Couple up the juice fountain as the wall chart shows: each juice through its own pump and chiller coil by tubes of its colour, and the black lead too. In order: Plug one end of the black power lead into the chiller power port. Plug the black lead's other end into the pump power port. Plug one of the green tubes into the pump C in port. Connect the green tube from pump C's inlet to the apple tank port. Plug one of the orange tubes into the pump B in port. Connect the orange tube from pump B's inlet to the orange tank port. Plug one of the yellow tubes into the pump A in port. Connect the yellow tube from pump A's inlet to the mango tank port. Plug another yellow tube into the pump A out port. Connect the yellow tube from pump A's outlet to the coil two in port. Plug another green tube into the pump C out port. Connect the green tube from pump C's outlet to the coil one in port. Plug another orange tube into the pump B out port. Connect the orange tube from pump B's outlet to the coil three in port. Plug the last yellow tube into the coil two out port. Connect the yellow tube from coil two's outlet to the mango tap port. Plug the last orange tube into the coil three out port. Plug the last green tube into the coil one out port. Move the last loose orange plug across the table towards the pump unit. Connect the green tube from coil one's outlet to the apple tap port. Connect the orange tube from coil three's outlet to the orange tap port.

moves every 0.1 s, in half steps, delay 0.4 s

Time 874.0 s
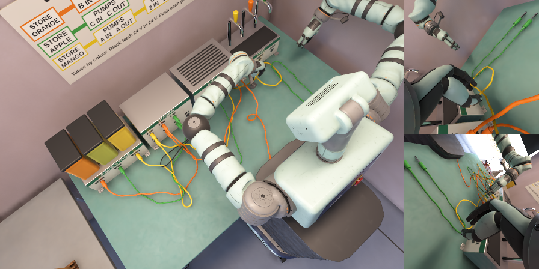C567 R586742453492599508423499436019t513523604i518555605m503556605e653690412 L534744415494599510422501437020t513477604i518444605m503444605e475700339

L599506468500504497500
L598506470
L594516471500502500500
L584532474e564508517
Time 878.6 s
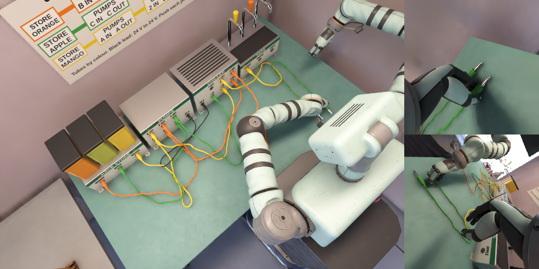C567 R596742439492599509423499436019t513523604i518555605m503556605e664690399 L597775387495599509419501441017t513475604i518445606m503447605e518707338

Lt502484495i499508497m500505498
Lt502480493i499512495m500506497
Lt502482494m500507497
Li499513495
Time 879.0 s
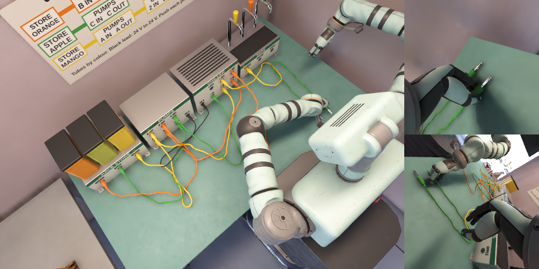C567 R596742439492599509423499436019t513523604i518555605m503556605e664690399 L597775387495599509419501441013t513476605i518450606m504449605e518707338

hold
hold
hold
L497494497
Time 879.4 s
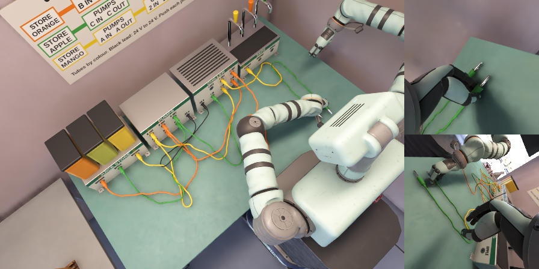C567 R596742439492599509423499436019t513523604i518555605m503556605e664690399 L597775387495599509419501441010t513472604i518450605m503450605e518707338

L496482499500502500500
L493472496500510500500
L482470490500522500500
L473478488500530500500
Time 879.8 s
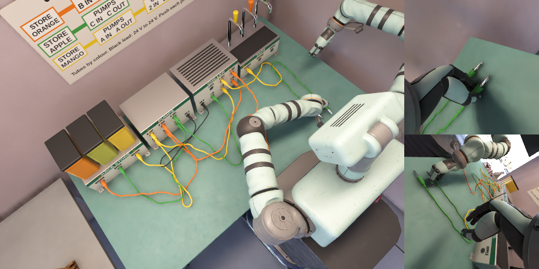C567 R596742439492599509423499436019t513523604i518555605m503556605e664690399 L597775387495599509419501441010t513473604i517450605m503451605e518707338

L471488489500534500500t501482493
L468494489500536500500
L468496489500538500500
L469498487500538500500
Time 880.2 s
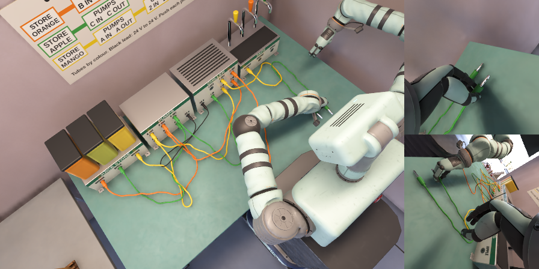C567 R596742439492599509423499436019t513523604i518555605m503556605e664690399 L594771386496599509414501448010t513473604i517451605m503451605e515705338

L469498487500536500500
L469498487500536500500
L468498489500538500500
L469498487499538502500
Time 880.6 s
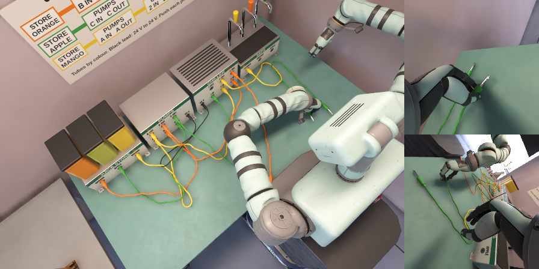C567 R596742439492599509423499436019t513523604i518555605m503556605e664690399 L587770384499599511403501477009t513472604i517450605m503450605e507708336

L469498487499536502500
L471496489500536500500
L471498489500536500500
L469498487499536502500
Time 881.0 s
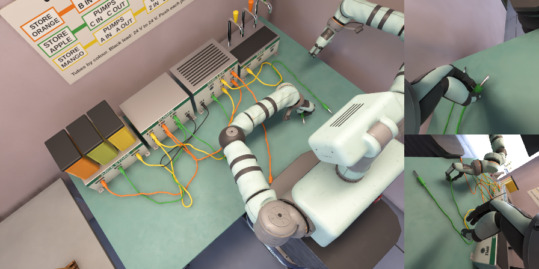C567 R596742439492599509423499436019t513523604i518555605m503556605e664690399 L580770382502599511400501506009t513472604i517450605m503450605e503715333

L469496487499536502500
L471498489500538500500
L469498490502538501500
L468496489500536503500
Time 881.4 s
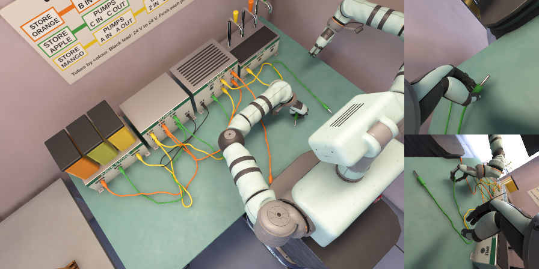C567 R596742439492599509423499436019t513523604i518555605m503556605e664690399 L573770379505599509406502533009t513472604i517450606m503450605e502718332

L469496487499536502500
L471498489499536502500
L471498489502536501500t500483494e509486508
L469498487502536501500
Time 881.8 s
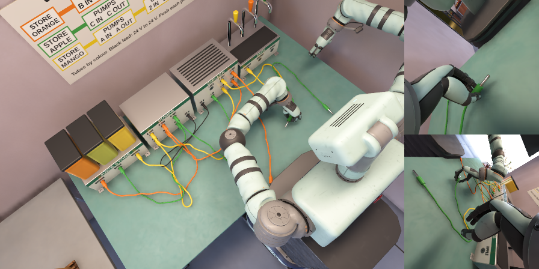C567 R596742439492599509423499436019t513523604i518555605m503556605e664690399 L566770377507599508419501559009t513472604i517450606m503450605e503718332

L469498487499536502500
L472504490499534502500
L479516491500526500500
L485522493500518500500
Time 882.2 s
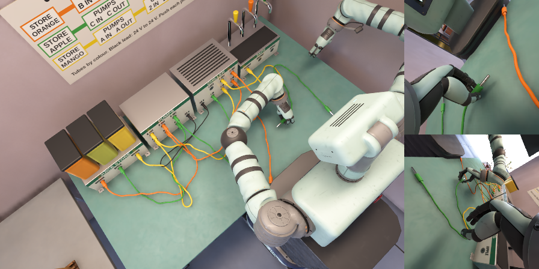C567 R596742439492599509423499436019t513523604i518555605m503556605e664690399 L560770375509599506436501577010t513472604i517450606m503450605e504717333

L492520494
L498514496
hold
hold
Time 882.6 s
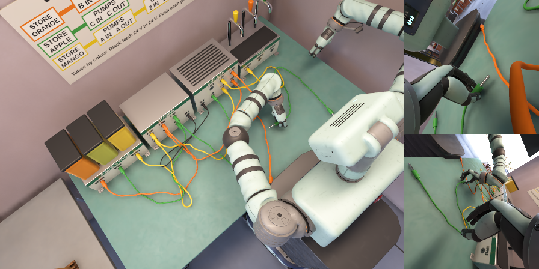C567 R596742439492599509423499436019t513523604i518555605m503556605e664690399 L554773373511599503459502591010t512473604i517451605m503450605e506717334

hold
Lt500489496i500507497m501504498
Lt500498500i500501500m500501500
Lt500501500i500499500m500499500
Lt500501500i500498500m500498500
Lt500501500i500498500m500498500
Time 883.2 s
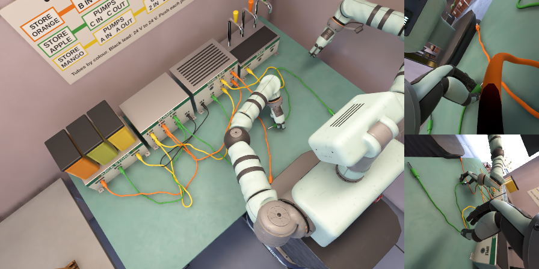C567 R596742439492599509423499436019t513523604i518555605m503556605e664690399 L553775373510599503461502592010t512473604i517451605m503450605e507719333

Lt500502500i500497500m500497500
Lt500507500i500491500m500492500
Lt500514500i500484500m500487500
Lt500511500i500483499
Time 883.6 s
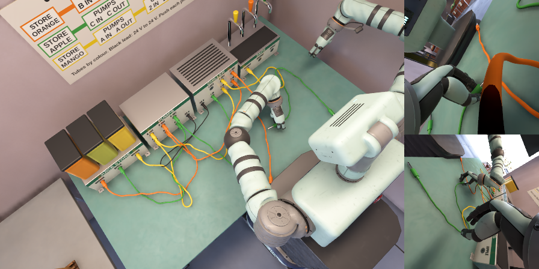C567 R596742439492599509423499436019t513523604i518555605m503556605e664690399 L553775373510599503461501592013t512475604i517449606m503449605e507719333

Lt500506500i500487499
L500498497i500497500
Li500504501
hold
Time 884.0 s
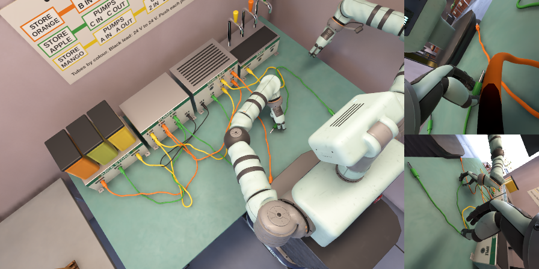C567 R596742439492599509423499436019t513523604i518555605m503556605e664690399 L553775373510599503461501592028t512481605i517441606m503441605e507719333

Lt501500500i500504500
hold
hold
hold
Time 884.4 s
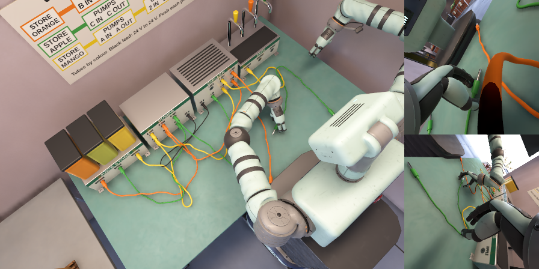C567 R596742439492599509423499436019t513523604i518555605m503556605e664690399 L553775373510599503461501592042t512487605i517430605m503435605e507719333

hold
Lt501499500
hold
L500494497
L500484497
L500470497t500499500
L500452497
L500446497
L500456497
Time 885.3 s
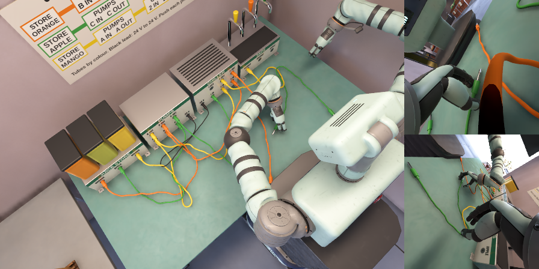C567 R596742439492599509423499436019t513523604i518555605m503556605e664690399 L553775373510599503461501592040t513487605i517435605m503435605e507719333

L500472497
hold
L500496497
hold
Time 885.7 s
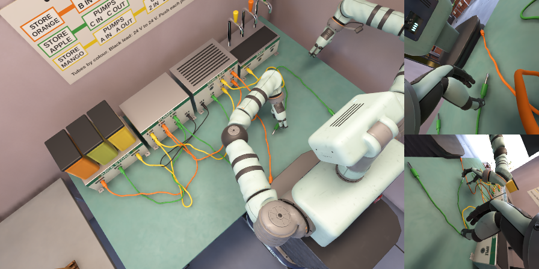C567 R596742439492599509423499436019t513523604i518555605m503556605e664690399 L553768373510599503461501592039t513486605i517435605m503435605e505713334

hold
R496498489500494500500 L494488495500498500500
R494502479500488500500 L486480491500492500500
R487506466500478500500 L468480482500482500500
R483510452500470500500 L451482472500474500500
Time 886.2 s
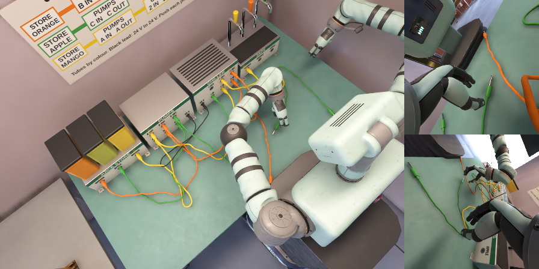C567 R596742439492599509423499436019t513523604i518555605m503556605e664690399 L553763373510599503461501592039t513486605i517435605m503435605e504711334

R479510447500466500500 L442484467500468500500
R481510445500464500500 L439484464500464500500
R481512445500464500500 L437484463498464499500e421492442
R481512445498464499500 L436484465498464499500
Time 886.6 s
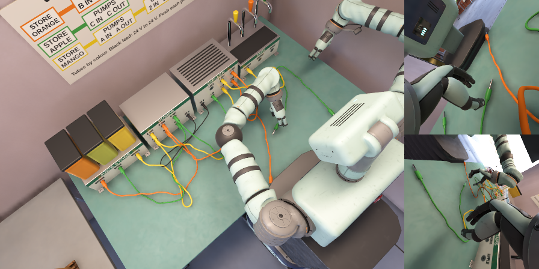C567 R595743435491599508430499429019t513523604i518555605m503556605e663691399 L550760371510599504454501589039t513486605i517435605m503435605e498710332

R481512445498464499500 L436486465498464499500
R479512447500464500500 L436486465500466500500
R479512447500464500500 L436486465500466500500
R481512445498464499500 L436484465498464499500
